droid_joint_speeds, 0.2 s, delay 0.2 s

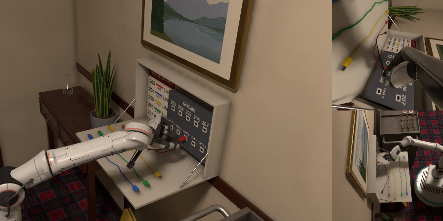R joints -8 -1 81 33 62 -141, 674 222 118, 85 13 -51, -14 99 2, 2, tips 19 48 176, 23 77 178, 9 64 89, -14 61 80, -31 60 72. Torso joints 189. Base. Camera 298 -845 821, 27 86 -44, 96 -26 7

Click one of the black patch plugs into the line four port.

[0.10, 0.45, -0.47, 0.01, 0.49, -0.42, 1.00, 0.000, 0.000, 0.000, 0.000, 0.000, 0.000, 0.000, 0.000, 0.000, 0.000, 0.000, 0.000, 0.000, 0.000, 0.000, 0.000, 0.000, 0.000, 0.00]
